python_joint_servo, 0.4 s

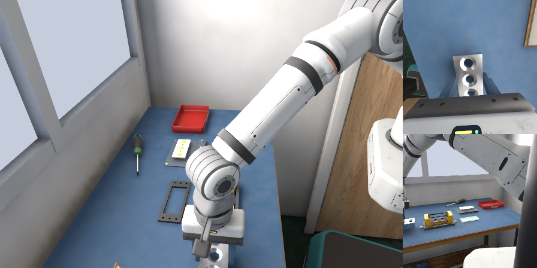R joints -53 54 74 0 53 -54, 461 525 847, 0 -1 -100, 96 28 -1, 57. Torso joints 493. Camera 318 852 1371, 38 -76 -54, -90 -43 -3
arm.servo_j([-0.919, 0.945, 1.283, -0.004, 0.924, -0.938])
arm.gripper.move(0.057)
torso.move(0.493)

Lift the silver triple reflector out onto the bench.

arm.servo_j([-0.921, 0.981, 1.281, -0.002, 0.886, -0.937])
arm.gripper.move(0.053)
